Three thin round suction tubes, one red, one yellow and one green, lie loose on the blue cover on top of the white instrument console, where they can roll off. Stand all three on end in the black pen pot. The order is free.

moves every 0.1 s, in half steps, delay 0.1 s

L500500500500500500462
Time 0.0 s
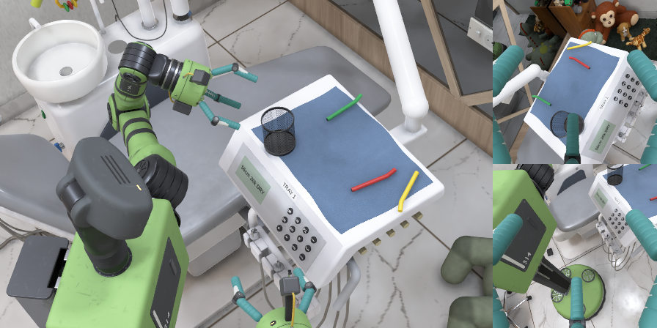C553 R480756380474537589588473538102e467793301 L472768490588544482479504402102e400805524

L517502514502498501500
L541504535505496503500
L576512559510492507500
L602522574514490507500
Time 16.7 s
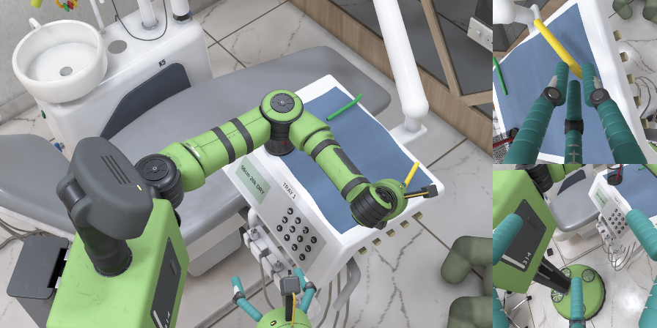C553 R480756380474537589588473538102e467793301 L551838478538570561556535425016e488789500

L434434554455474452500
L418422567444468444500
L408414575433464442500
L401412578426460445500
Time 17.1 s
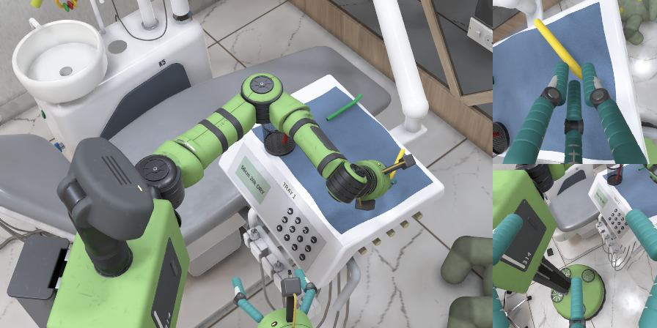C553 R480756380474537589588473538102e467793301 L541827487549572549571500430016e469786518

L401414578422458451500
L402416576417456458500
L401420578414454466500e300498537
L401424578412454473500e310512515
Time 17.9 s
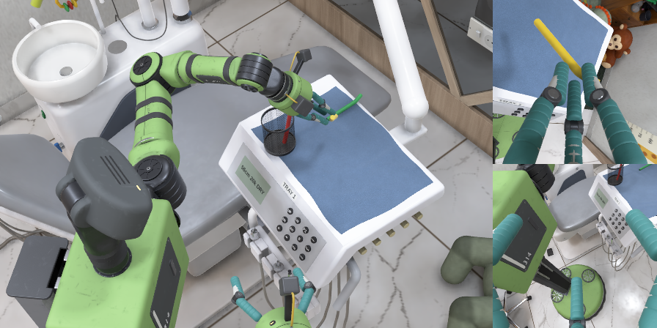C553 R480756380474537589588472538102e467793301 L508802514562578506577438510016e411788530

L408460575416452513500
L414468569425454517500e468512490
L426478558439460519500
L440486549452468518500
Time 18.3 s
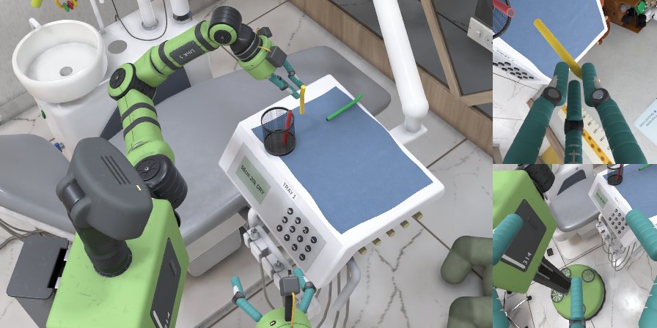C553 R480756380474537589588472538102e467793301 L495796525558580487573455552016e404790528

L462492530468480515500
L481496516
hold
hold
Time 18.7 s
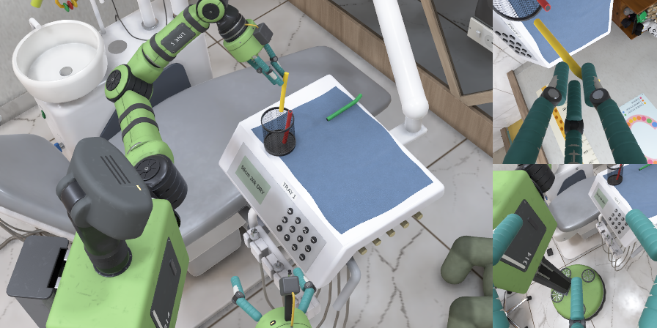C553 R480756380474537589588472538102e467793301 L487794531554581478567475570016e403790528

hold
hold
L498532499
L496566499499498497500
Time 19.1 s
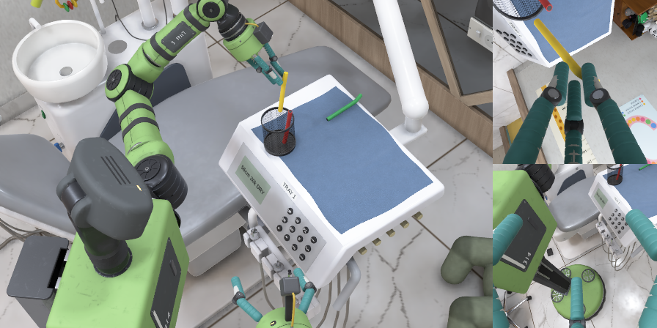C553 R480756380474537589588473538102e467793301 L487794531553581478567475570016e403790528

L493596500e454534478
L490608500e452540474
L491610499e461540476
L491606499e461534476
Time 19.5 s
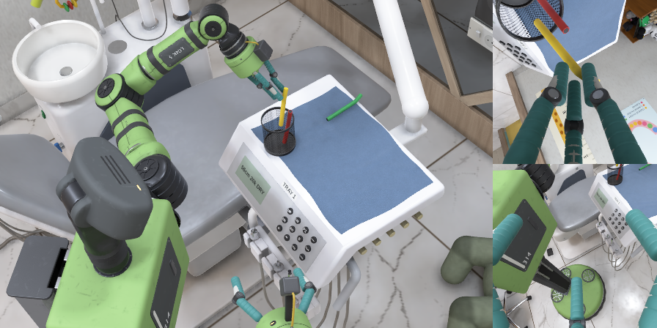C553 R480756380474537589588472538102e467793301 L486809531554581478566475571016e397794525

L491590499e470528480
L493572500e477520484
L496552499e488518489
L497538501500500500510e493512493
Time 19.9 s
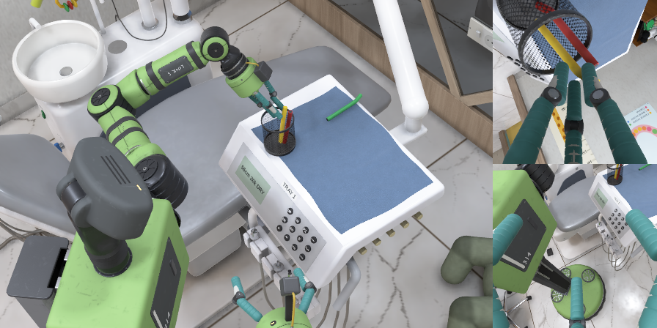C553 R480756380474537589588473538102e467793301 L485825531555581478566475571016e391800521

L498522499
hold
hold
hold
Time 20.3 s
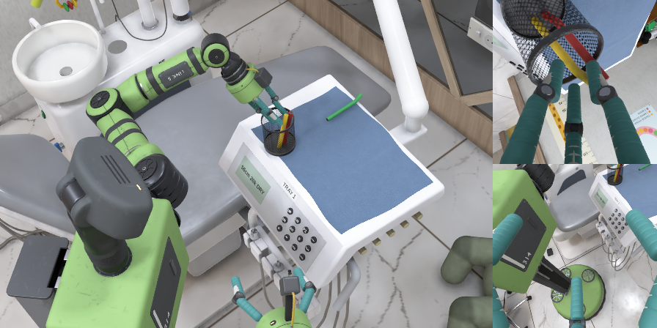C553 R480756380474537589588472538102e467793301 L484828531555581478566475571026e390801521

hold
L492468504
L490438508504502498500
L501412516520512492500e514482512
L519408518542522485516
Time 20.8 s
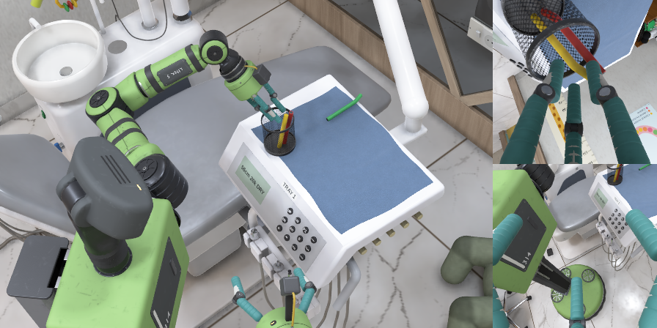C553 R480756380474537589588473538102e467793301 L484824532555581478566474571026e390800521

L540422523563534482500
L554440525577540483535
L562460526584542490500e532480520
L564472527587542497500e537480520
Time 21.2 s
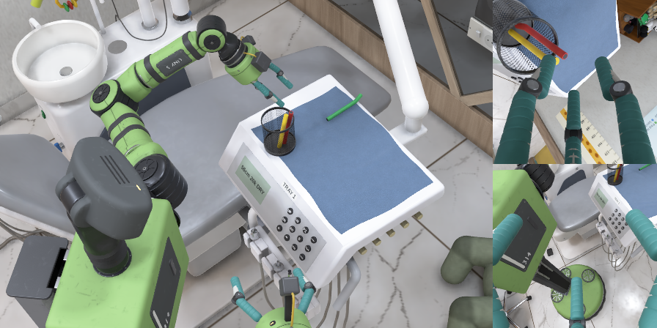C553 R480756380474537589588472538102e467793301 L490809536560580496573447542062e395796524

L562484526589540505500e544476521
L562496526587538514500
L562512526586538523500
L563526524582536532500
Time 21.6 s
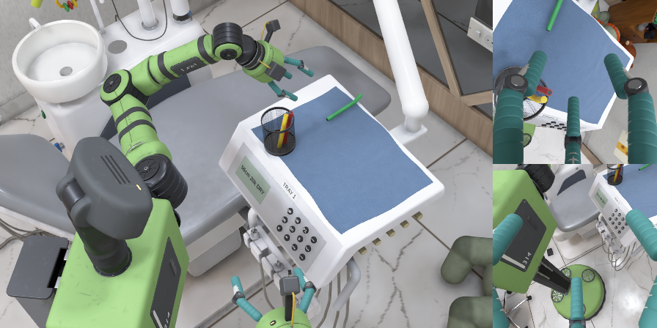C553 R480756380474537589588473538102e467793301 L499807539561577519579438500064e401792527

L563542524581536541500
L562558523575534549500
L561576525571532556500
L558592525565530561500
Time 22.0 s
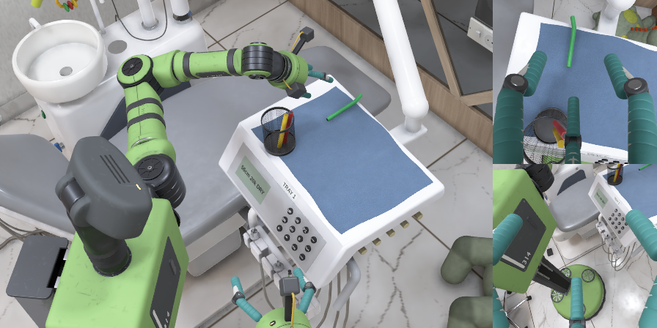C553 R480756380474537589588472538102e467793301 L510813543551574543584466458064e413785531

L556602524555528564500
L549606521546524563500
L541598518536520556500
L530584513527514545500
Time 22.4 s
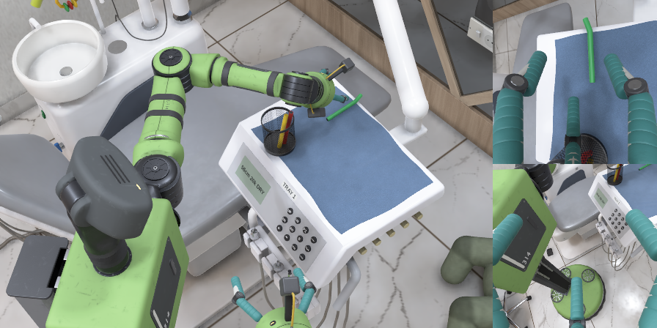C553 R480756380474537589588472538102e467793301 L520830548532571562577518439064e437784531

L516556509516508530500
L507528505507504515500
hold
hold
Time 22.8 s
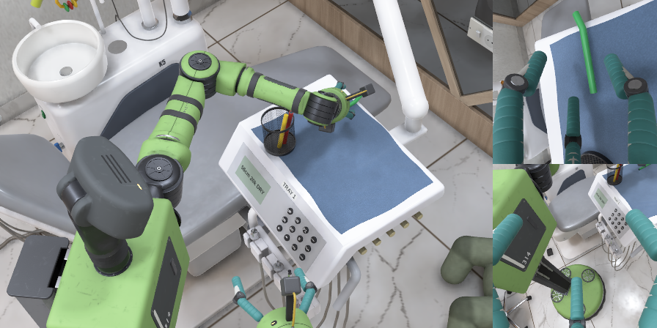C553 R481756380474537589589473538102e467793301 L524839549524570568570536438064e444786529

hold
hold
L489518509500500500481
L480536518498498499472
